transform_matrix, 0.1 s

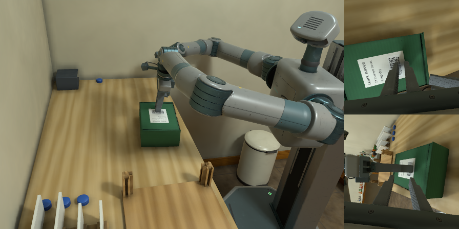R 582 -155 146, 21 88 -44, 3 -45 -89, 39. L 617 -96 95, 11 -20 -97, 4 -98 21, 15. Base. Camera 662 1002 711, -8 -86 -51, -100 6 7
right matrix: 0.978 0.028 0.206 0.582 -0.172 -0.452 0.875 -0.155 0.118 -0.892 -0.437 0.146; gripper: 0.039
left matrix: 0.993 0.037 0.112 0.617 0.060 -0.977 -0.202 -0.096 0.102 0.208 -0.973 0.095; gripper: 0.015
base: 0.000 0.000 0.000

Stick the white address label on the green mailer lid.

right matrix: 0.978 0.028 0.206 0.575 -0.172 -0.453 0.875 -0.150 0.118 -0.891 -0.438 0.166; gripper: 0.046
left matrix: 0.993 0.036 0.116 0.613 0.060 -0.978 -0.202 -0.077 0.106 0.208 -0.972 0.136; gripper: 0.035
